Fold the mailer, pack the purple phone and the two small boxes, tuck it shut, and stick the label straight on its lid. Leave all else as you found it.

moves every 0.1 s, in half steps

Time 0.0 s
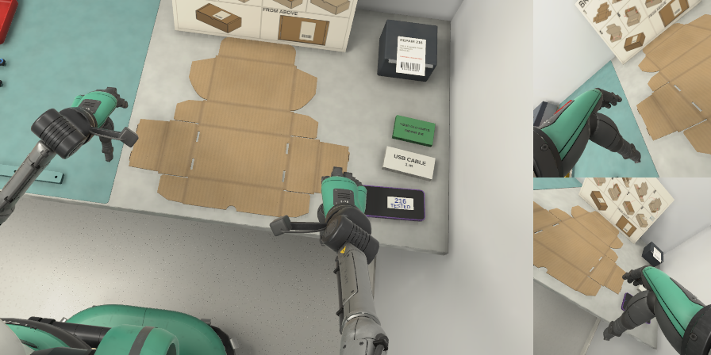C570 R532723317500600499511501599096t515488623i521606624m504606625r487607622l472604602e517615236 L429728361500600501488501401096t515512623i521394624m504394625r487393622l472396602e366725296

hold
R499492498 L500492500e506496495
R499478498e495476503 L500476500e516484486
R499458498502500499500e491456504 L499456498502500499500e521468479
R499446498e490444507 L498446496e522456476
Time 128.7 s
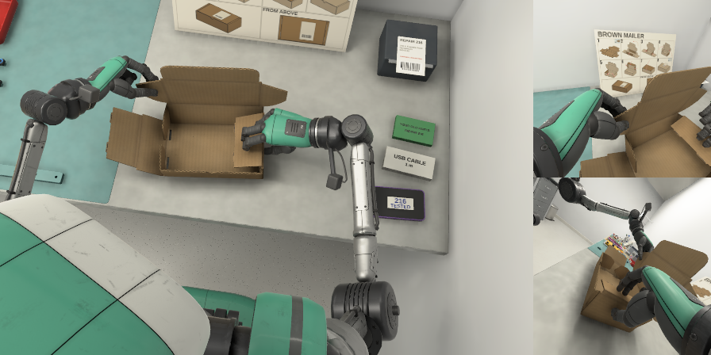C570 R499743357451586510414450512032t515522625i524570625m507569625r490540566l479539560e545711271 L447722380568574504487517402000t515457624i524444625m506447624r490458556l478458551e385720280

Rm499494499 L505504496502502499500
hold
Rt501505499i500501500m499495499
hold
L504502500497502499500t502473487i493514494m499512494
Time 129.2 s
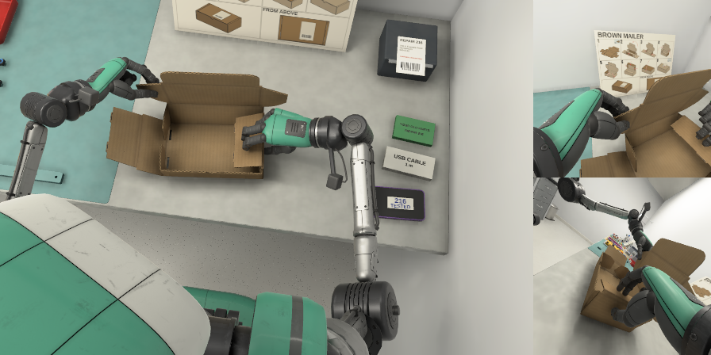C570 R499743357451586511414450512032t515523625i524571625m506569625r490540566l479539560e545711271 L447722380568573504487517402000t516458624i528446625m507447624r490457556l478458551e385720279

L503500507487496500500t501490496i497504498m500504498
Rt501505499m500496499 L501500517474488501500t500501500i500499500m499500500
L500498522468484502500t500501500i501499500m499499500
L493494523470484503500t500501500i501499500m500498500
L468466517481490502500t500501500i500498500m500497500
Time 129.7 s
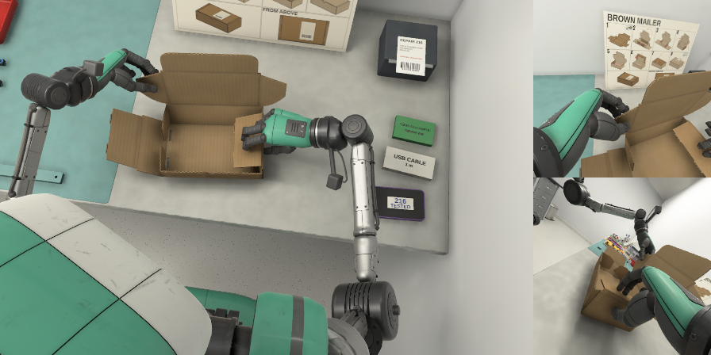C570 R499743357451586511414450512032t515524624i524571625m506570625r490540566l479539560e545711271 L446721384567574496497497400002t516461625i529443625m507444625r490457556l478458551e388718286

L444438502t500506499i500495499m500494500r500501501l500501501
Rt500504500 L440434467t500511499i498489499m500489500r500500503l501503503
L459456431499500503500t499515500i498487500m500485500r500501504l500501504
L487486417499500512500t499517501i497484501m500483501r500504505l500501503
Rt500503500 L511508426500500524500t499518501i498484501m500483501r500502506l501501505
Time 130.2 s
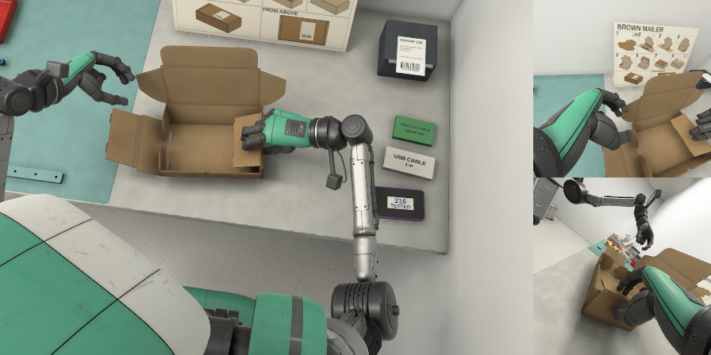C570 R499743357451586511414450512031t515524624i524571625m506570626r490540566l479539560e545711271 L436711374565576496499496400034t515477624i527428625m507427625r490459560l478460554e381718282

L528524447500500533500t500518500i498483500m500483500l501501504
Rm500495498 L533530467500500538500t500518500i498483500m500483500r500499503l501500504
L533530476501500539500t500518500i499484500m500483500r500500502
L534530477502500541500t500517499i499486500m500483500l500500501
R502502499503498505500 L533530476502498541500t500512498
